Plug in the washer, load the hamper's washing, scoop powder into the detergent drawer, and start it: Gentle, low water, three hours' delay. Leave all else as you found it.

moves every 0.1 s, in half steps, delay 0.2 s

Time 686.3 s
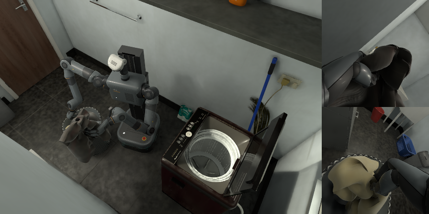C556 R293906498522596515411526463001t517532624i524549625m506549625r487547620e310780553 L379777405400500504504500600002t519456619i525436625m506438625r486441622e470857443

R502454500e502456502 L502456502e498458500
R502458502e500458502 L502458500e500460500
R500460502e500460500 L502458500e500460500
R500458500e500458500 L500458500e500458500
R500458500e500458500 L500458500e500458502
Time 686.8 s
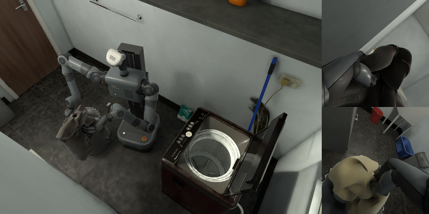C556 R293895499522596515411526463001t517532624i524549625m506549625r487547620e310769553 L379766405400500504504500600002t519456619i525436625m506438625r486441622e470846443

R500456500e500458500 L500458500e500458502
R500456500e500456500 L502458502e500458500
R500458500e500458500 L502458502e500460500
R502458500e500460500 L502458500e500460500
R500458500e500458500 L500458500e498458500
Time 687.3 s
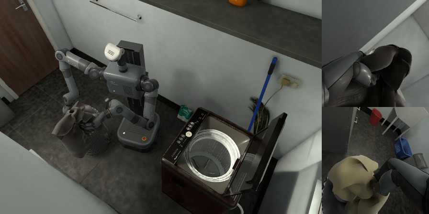C556 R293884499522596515411526463001t517532624i524549625m506549625r487547620e310758553 L379755405400500504504500600002t519456619i525436625m506438625r486441622e470834443

R500458500e500458500 L500458500e500458500
R500462500e498460498 L500462500e502462502
R500468500e496466496 L502468500e504466506
R500476502e496472496 L502476500e504474508
R502482500e498482498 L500484502e502484504
